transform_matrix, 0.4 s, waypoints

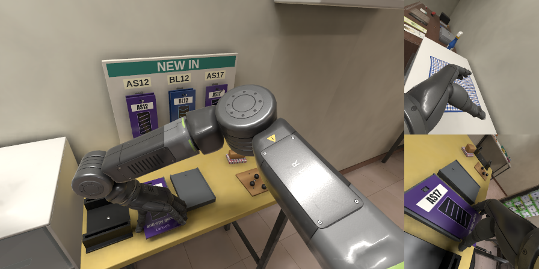R 442 -77 21, -16 0 -99, 0 -100 0, 95, tips 15 -7 124, 21 105 125, 4 101 126, -13 101 122, -28 96 106. L 594 320 220, 98 -1 -18, -1 -100 1, 96, tips 15 12 123, 21 -105 124, 4 -106 126, -13 -107 122, -28 -105 102. Base. Head -24 29. Camera 125 -36 501, 75 -36 -56, -40 -91 4
right matrix: 0.988 0.004 -0.155 0.442 0.003 -1.000 -0.005 -0.077 -0.155 0.004 -0.988 0.021; gripper: 0.095; thumb: 0.015 -0.007 0.124; index: 0.021 0.105 0.125; middle: 0.004 0.101 0.126; ring: -0.013 0.101 0.122; little: -0.028 0.096 0.106
left matrix: 0.179 -0.007 0.984 0.594 0.012 -1.000 -0.009 0.320 0.984 0.013 -0.178 0.220; gripper: 0.096; thumb: 0.015 0.012 0.123; index: 0.021 -0.105 0.124; middle: 0.004 -0.106 0.126; ring: -0.013 -0.107 0.122; little: -0.028 -0.105 0.102
base: 0.000 0.000 0.000
head: -0.419 0.501

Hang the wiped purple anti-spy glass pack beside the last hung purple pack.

right matrix: 0.988 0.006 -0.156 0.442 0.005 -1.000 -0.004 -0.077 -0.156 0.003 -0.988 0.021; gripper: 0.077; thumb: 0.015 0.006 0.127; index: 0.021 0.097 0.127; middle: 0.004 0.097 0.125; ring: -0.013 0.099 0.122; little: -0.028 0.098 0.106
left matrix: 0.179 -0.007 0.984 0.594 0.012 -1.000 -0.009 0.320 0.984 0.014 -0.179 0.220; index: 0.021 -0.106 0.124
